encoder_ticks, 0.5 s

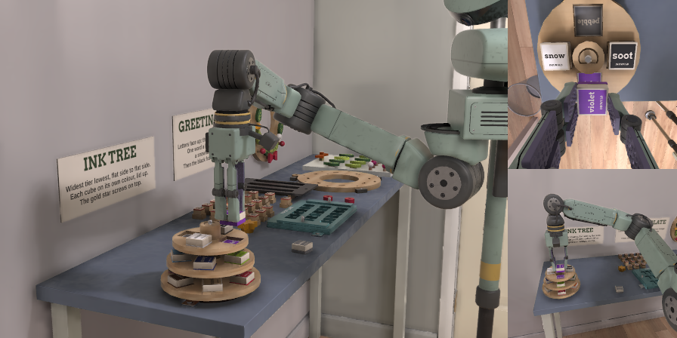R joints 24 109 -72 98 -68 104 -83, 640 226 161, 0 0 -100, -30 -95 0, 33. Torso joints 561. Camera 445 1316 450, 14 -97 -19, -99 -14 0
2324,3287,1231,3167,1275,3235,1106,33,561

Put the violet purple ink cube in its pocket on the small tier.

2320,3275,1216,3175,1258,3222,1102,18,560
